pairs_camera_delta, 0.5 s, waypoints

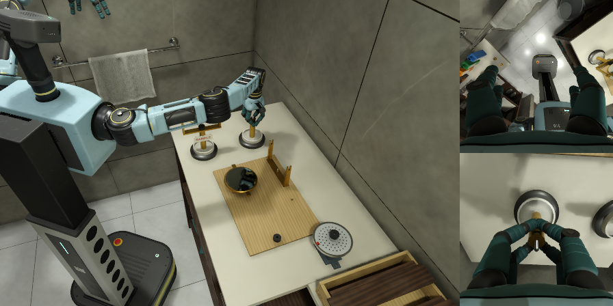R 99 -137 1386, 1 71 70, -92 28 -27, 0, tips 19 -4 130, 19 5 131, -19 5 130, -19 -4 130. L -538 -545 1236, 1 71 70, 94 22 -24, 112, tips 19 66 131, 19 -66 131, -19 -66 131, -19 66 131. Base. Camera 986, -1 -71 -70

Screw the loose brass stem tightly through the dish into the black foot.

R: position x=+0 y=+0 z=+0 rotation rx=+0.7 ry=+56.6 rz=+55.6 thumb thumb_x=+0 thumb_y=+25 thumb_z=-17 index index_x=+0 index_y=-37 index_z=-30 middle middle_x=+0 middle_y=-36 middle_z=-29 ring ring_x=+0 ring_y=+36 ring_z=-29 | L: position x=+0 y=+0 z=+0 rotation rx=+0.1 ry=+0.1 rz=-0.1 | base forward=+0 left=+0 turn_left=+0.0
